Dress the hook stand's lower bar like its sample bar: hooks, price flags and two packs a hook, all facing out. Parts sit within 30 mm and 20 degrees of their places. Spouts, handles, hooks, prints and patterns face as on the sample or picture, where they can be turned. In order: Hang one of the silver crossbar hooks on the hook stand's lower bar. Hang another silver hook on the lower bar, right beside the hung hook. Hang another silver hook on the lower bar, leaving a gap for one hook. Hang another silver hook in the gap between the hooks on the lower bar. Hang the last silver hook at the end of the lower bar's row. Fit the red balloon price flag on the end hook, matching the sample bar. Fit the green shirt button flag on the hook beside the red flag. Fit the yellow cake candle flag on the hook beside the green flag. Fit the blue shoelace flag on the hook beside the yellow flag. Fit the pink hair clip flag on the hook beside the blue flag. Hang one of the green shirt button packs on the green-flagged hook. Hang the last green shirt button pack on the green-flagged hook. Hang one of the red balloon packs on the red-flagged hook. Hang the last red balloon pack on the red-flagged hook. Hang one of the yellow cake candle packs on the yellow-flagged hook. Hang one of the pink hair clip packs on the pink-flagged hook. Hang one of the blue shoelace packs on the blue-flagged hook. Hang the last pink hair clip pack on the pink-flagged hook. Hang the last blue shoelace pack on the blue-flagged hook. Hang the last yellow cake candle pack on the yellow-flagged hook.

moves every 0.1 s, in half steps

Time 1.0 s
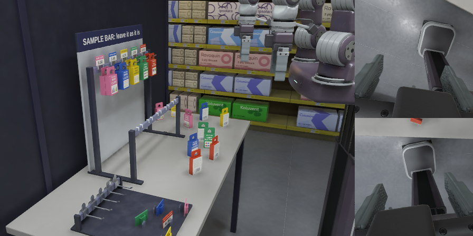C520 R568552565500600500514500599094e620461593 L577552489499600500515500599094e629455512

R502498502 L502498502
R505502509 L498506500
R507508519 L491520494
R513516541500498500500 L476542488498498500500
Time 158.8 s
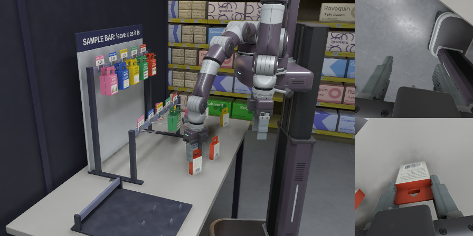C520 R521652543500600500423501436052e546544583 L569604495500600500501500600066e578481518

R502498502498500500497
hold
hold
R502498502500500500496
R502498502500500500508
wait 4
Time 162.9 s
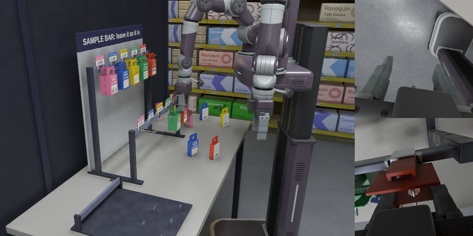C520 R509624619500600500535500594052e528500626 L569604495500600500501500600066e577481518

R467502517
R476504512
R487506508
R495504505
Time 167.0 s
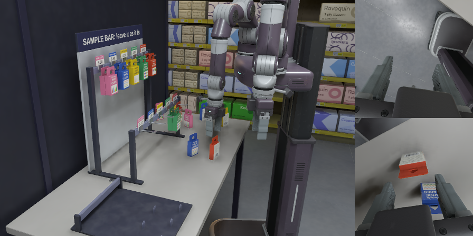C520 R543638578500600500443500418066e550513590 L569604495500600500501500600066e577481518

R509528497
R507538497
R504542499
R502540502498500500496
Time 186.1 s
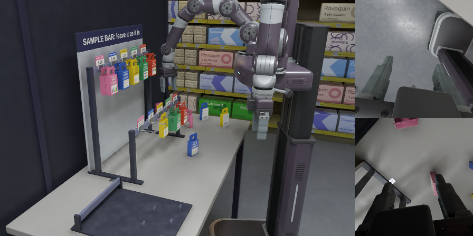C520 R487620686501600499577500564066e525504671 L569604495500600500501500600066e577480516

R443570586502502502500
R449572575
R455568563
R468550543
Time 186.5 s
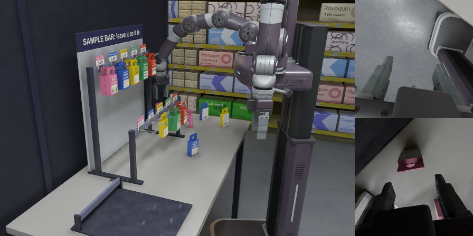C520 R476635700501600499577500563066e520527680 L569604496500600500501500600066e577480516

R481530527
R492512513
hold
hold
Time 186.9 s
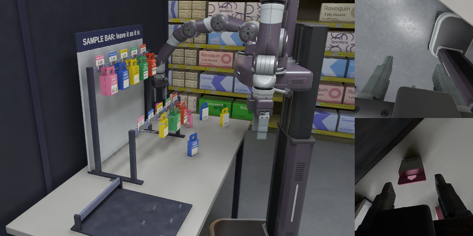C520 R474638702500600500577500563066e520534682 L569604496500600500501500600066e577480516

hold
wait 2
R500498502
hold
hold
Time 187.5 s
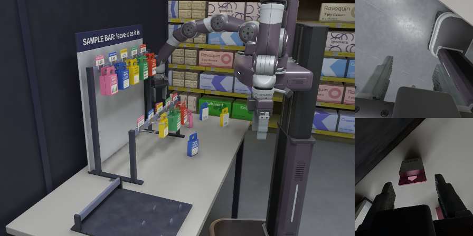C520 R474638703500600500577500563066e520534682 L569604496500600500501500600066e577480516

hold
R503506492500500500504
R504514487
R504526488500502498500
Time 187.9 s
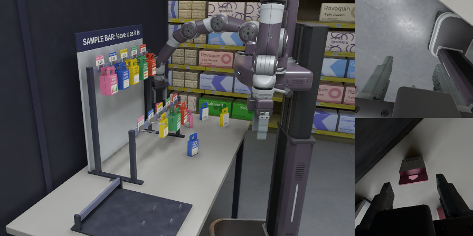C520 R474639701500600500577500563070e520535681 L569604496500600500501500600066e577480516

R503534492500502500497
R505540497500500500500
R504540499500500500497
R504534499
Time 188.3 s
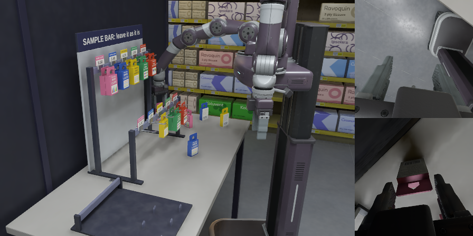C520 R474649700501600500578499563064e520543680 L569604496500600500501500600066e577480516

R502522500500500502497
R500510500
R502502500500500500497
R502498500
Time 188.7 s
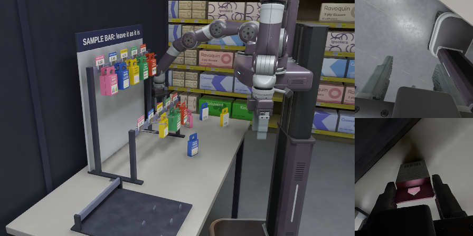C520 R474651700501600500578500563058e520547680 L569604496500600500501500600066e577480516

R502498500502500500497
hold
R502498500500500500497
hold
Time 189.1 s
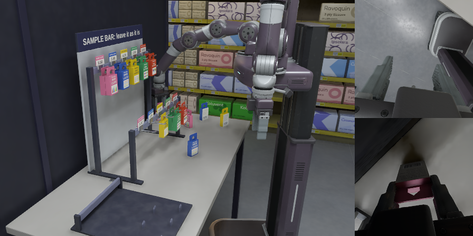C520 R474651700501600500578499563052e520547680 L569604495500600500501500600066e577480516

R502498500500500500497
hold
hold
R502498500500500500496
R502498500500500500508
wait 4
R502484498
R503468496
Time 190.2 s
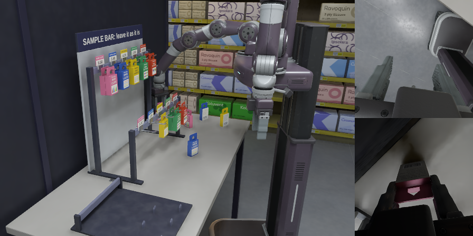C520 R474650700501600500578499563052e520545680 L569604496500600500501500600066e577480516

R512458488500496500500
R525452474500492500500
R540440456500488500500
R557432439498484500500
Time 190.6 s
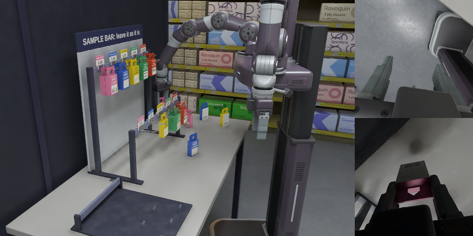C520 R479640695500600501574500567052e520529678 L569604496500600500501500600066e577480516

R567430426498482498500
R572434421498480498500
R577446418498478498500
R581458414498478498500
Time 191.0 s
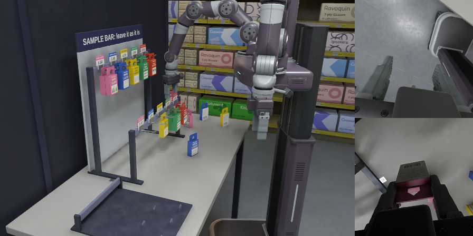C520 R494627679499600501564500577052e525508669 L569604495500600500501500600066e577480516

R582466412498480498500
R582472408498480498500
R581476406498482498500
R575478403498482498500
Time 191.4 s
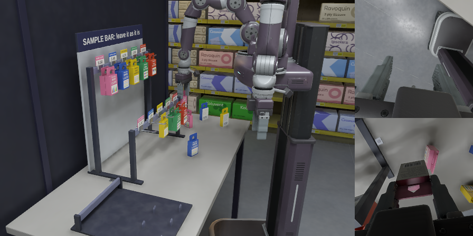C520 R512620659500600501552499586052e531496657 L569604495500600500501500600066e577480516

R574480399498484498500
R570482398498486500500e533474422
R564482405498486500500
R558484418498488498500
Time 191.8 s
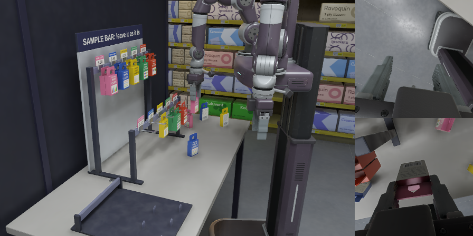C520 R526616638500600501542500591052e538490640 L569604495500600500501500600066e577481516

R542490440498490498500
R526494464
R511496484500498500500
Re534506506
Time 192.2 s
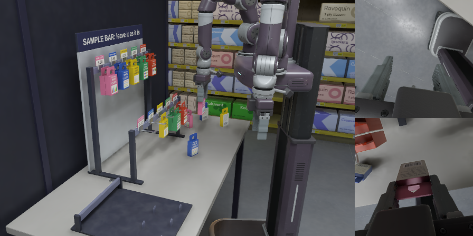C520 R533615629501600500538500593052e541489633 L569604495500600500501500600066e577481516

hold
hold
hold
B500507500
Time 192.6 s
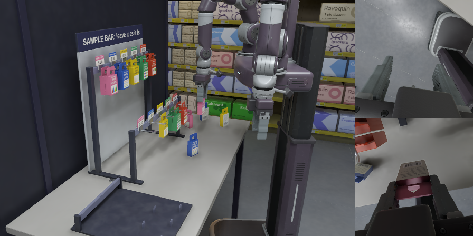C520 R533615629500600500538500593052e541489633 L569604495500600500501500600066e577481516

B499518500
B498531500
B497542500
B497550500
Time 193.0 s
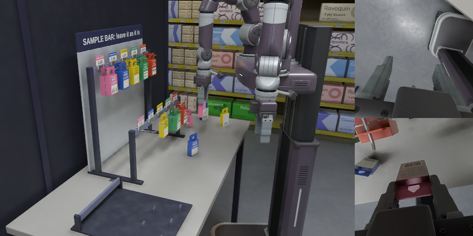C520 R534615618501600500538500593052e542489620 L570603484500600499501501600066e578481504

B497556500
B497560500
B497559500
B497555500
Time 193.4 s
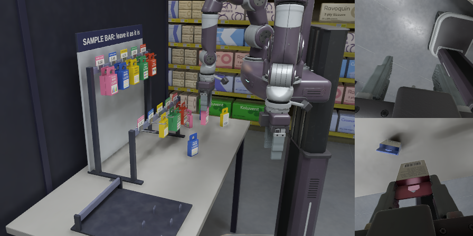C520 R535615592500600500538500593052e543489595 L571604458500600500501500600066e579481479

B497549500
B498541500
B498530500
B499517500
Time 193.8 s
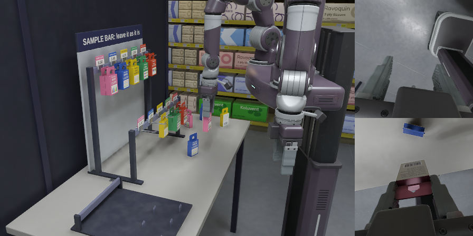C520 R536615573500600501538499593052e544489577 L572604439500600500501500600066e580480461

hold
hold
hold
hold
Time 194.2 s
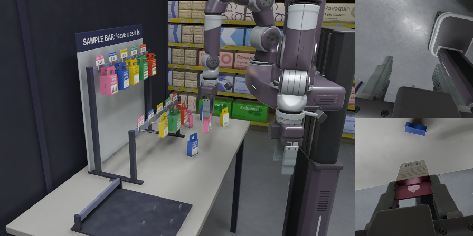C520 R536615573500600500538500593052e544489576 L572603439500600500501500600066e580480460

hold
hold
hold
hold
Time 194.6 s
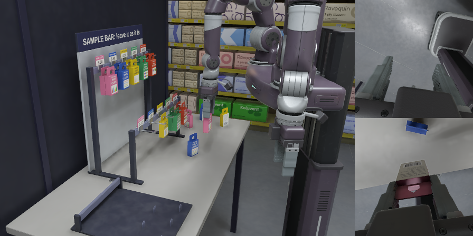C520 R536615572500600500538500593052e544489576 L572604438500600500501500600066e580481459

hold
R493500495
R481502481
R462506463e497514479 Le500500498
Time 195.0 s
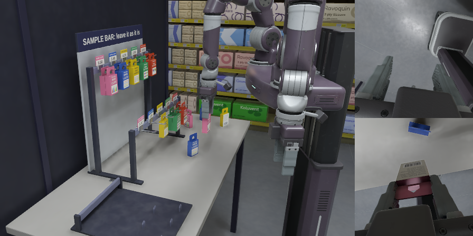C520 R534615570500600500538500593052e543489574 L572604439500600500501500600066e580481459

R442508448
R430510436500498500500
R421510428498498502500
R418512423
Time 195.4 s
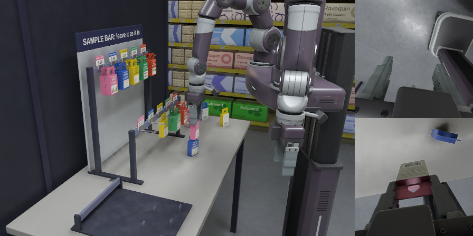C520 R519617556501600501537499593052e540495567 L572604438500600500501500600066e580481459

R416514423498498502500
R418514423
R419512426
R426510433
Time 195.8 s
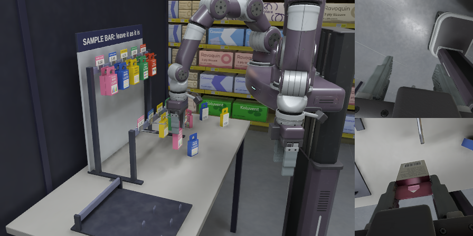C520 R501620539501600501536499593052e534505558 L572604438500600500501500600066e580481459

R435508440
R454506458
R474504475498498502500
R489500490
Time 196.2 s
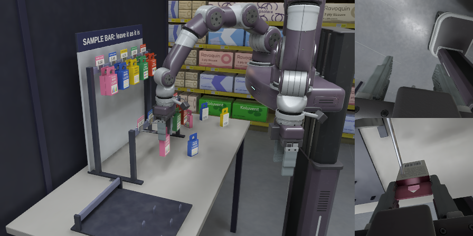C520 R490622529501600500536500593052e530514554 L572604438500600500501500600066e580480459

hold
R502498502500500502500
hold
R502498502
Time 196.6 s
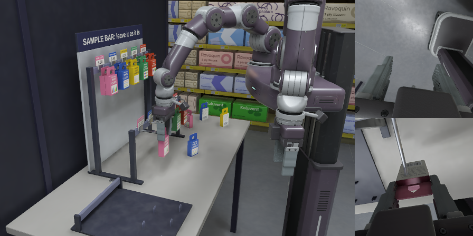C520 R490622529500600500535500594052e530514554 L572604438500600500501500600066e580480459

hold
hold
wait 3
R489500506 Le496498489
R476500510
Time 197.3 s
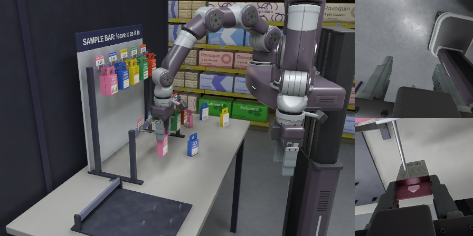C520 R488622529500600500535500594052e529515554 L572604438500600500501500600066e579480459

R467500513
R465502514
R465502516
R464504518
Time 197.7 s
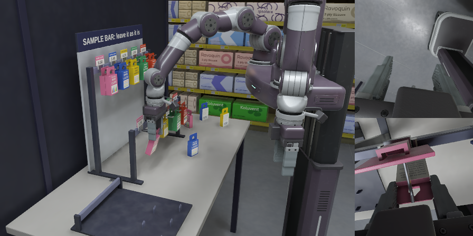C520 R481623532500600500535500594052e526519556 L572604438500600500501500600066e579480458

R460504520
R456500519
R469504515
R480504511
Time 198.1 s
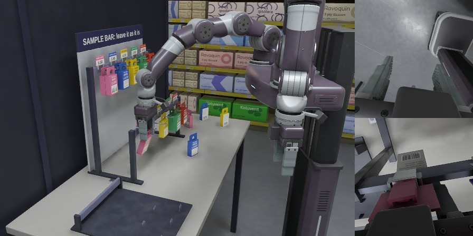C520 R472625535500600500535500594052e522525559 L572604438500600500501500600066e579480458

R493504505
hold
hold
R502498502
R504498503
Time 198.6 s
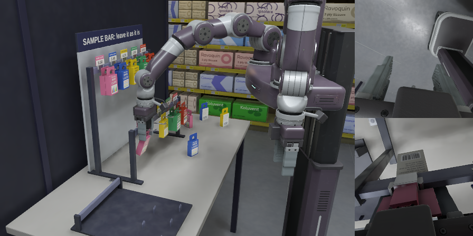C520 R472625535500600500535500594052e522527559 L572604438500600500501500600066e579480458

R510500500
R519500495
R530500491
R537498488
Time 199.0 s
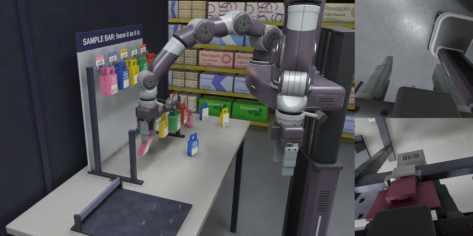C520 R475625534500600500535500594052e523525558 L572604438500600500501500600066e579480458

R539498486
R538498488
R537496488
R534492489
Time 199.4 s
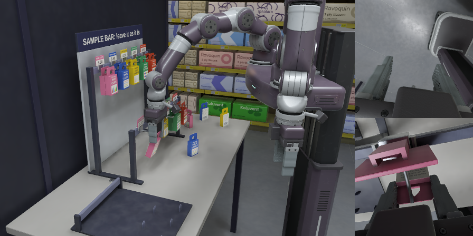C520 R483625531500600500535500594052e526520555 L572604438500600500501500600066e579480458

R528482490
R522476491
R515476494
R511480496
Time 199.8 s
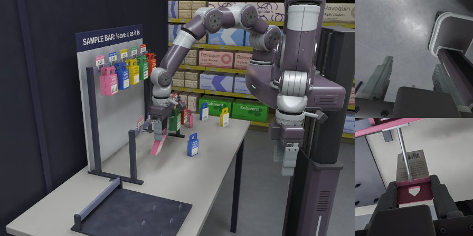C520 R488621529500600500535500594052e529515554 L572604438500600500501500600066e579480458

R506486499
hold
hold
hold
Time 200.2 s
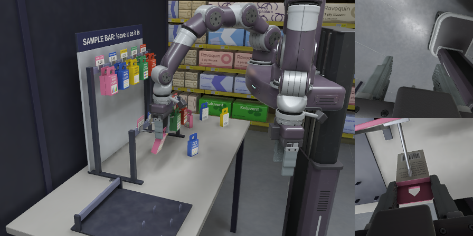C520 R488620528500600500535500594052e530513554 L572604438500600500501500600066e579480458

R491500507500498500500
R480500511
R471500513500498500500
R467500515
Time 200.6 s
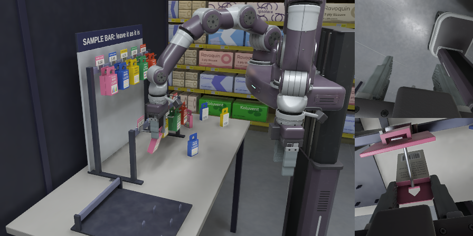C520 R483620530501600500534500594052e528516555 L572604438500600500501500600066e579480458

R467502515
R467504515
R464504518
R463502518
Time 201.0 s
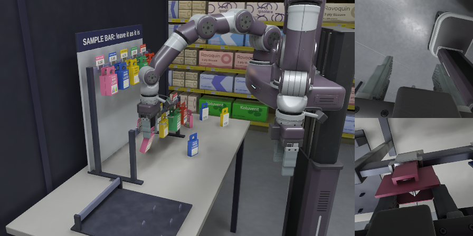C520 R475621533501600500534500594052e524521558 L572604438500600500501500600066e579480458

R471504515
R482508511
hold
R501502504
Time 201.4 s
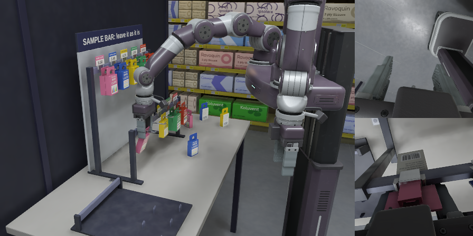C520 R471622535500600500534500594052e522525559 L572604438500600500501500600066e579480458

hold
hold
R504502503500500500514
hold
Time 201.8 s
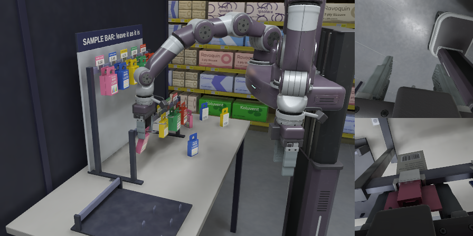C520 R471623535500600500534500594066e522526559 L572604438500600500501500600066e579480458

hold
hold
R504496501
R512496498
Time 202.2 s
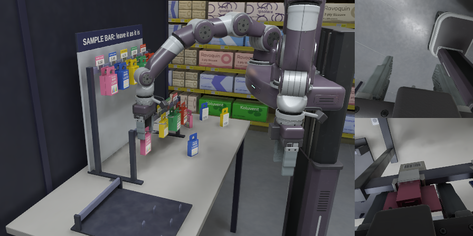C520 R471623535500600500534500594066e522526559 L572604438500600500501500600066e579480458

R526494492
R546494490
R563494488500502500500
R581498499500504500500
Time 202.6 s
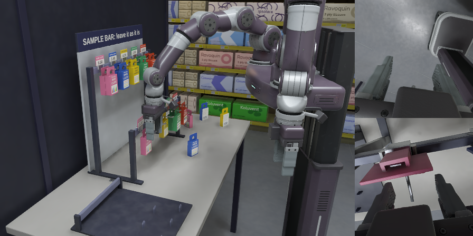C520 R482622532500600500535500594066e526519557 L572604438500600500501500600066e579480458

R595502516500506498500
R597506539500510498500
R593510560500514498500
R578514582500516500500
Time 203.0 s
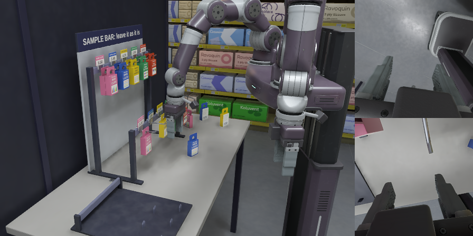C520 R502624542500600500543500590066e532508558 L572604438500600500501500600066e579480458

R561516595500518500500
R545516605500518498500
R536518610500520498500
R534524609500522498500
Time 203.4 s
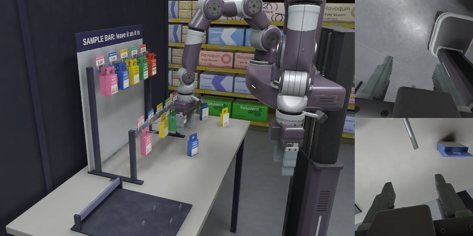C520 R511629565500600500555500583066e532505570 L572604438500600500501500600066e579480458

R535530605500522500500
R535534591502520500500
R534532575502520500500
R526526553500516500500e502522539 Le500500498
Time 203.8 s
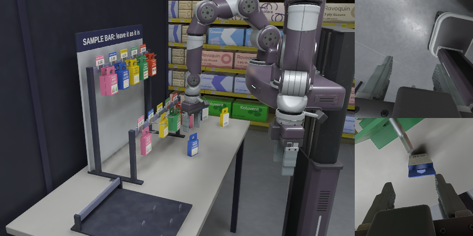C520 R519636583500600500567500574066e529509583 L572604438500600500501500600066e579480458

R513516531500510500500e508516526 Le501500496
R506506515e506506511
Re501500504
hold
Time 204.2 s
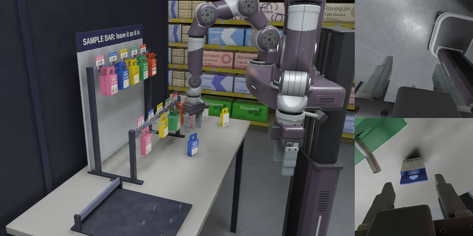C520 R520637585500600500569500572066e530511587 L572604438500600500501500600066e579480458

hold
hold
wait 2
R500500500
hold
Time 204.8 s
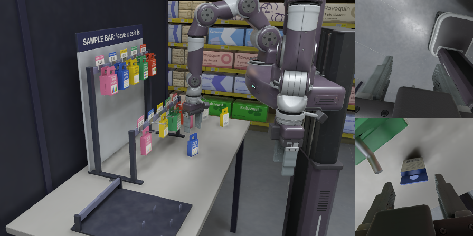C520 R519637585500600500569500572066e530511587 L572604438500600500501500600066e579480457

R502500502
hold
hold
R507506497
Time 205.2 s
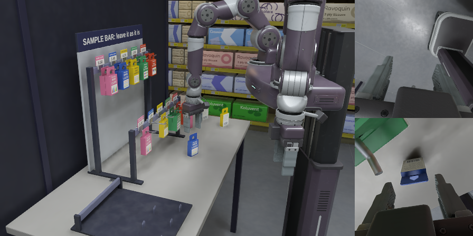C520 R519638585500600500569500572066e529511587 L572604438500600500501500600066e579480457

R511516494500500500497e505516493 Le500500498
R511528494
R507538495500500500497
R504542499
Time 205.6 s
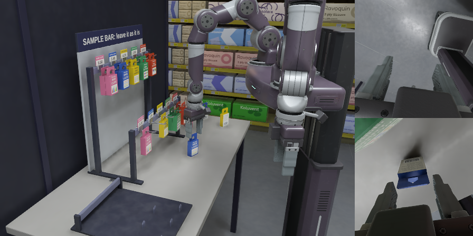C520 R521645584501600500569499572060e529517585 L572604438500600500501500600066e579480457

R502540500500500502497
R502534500
R502524500500500500497
R502512502
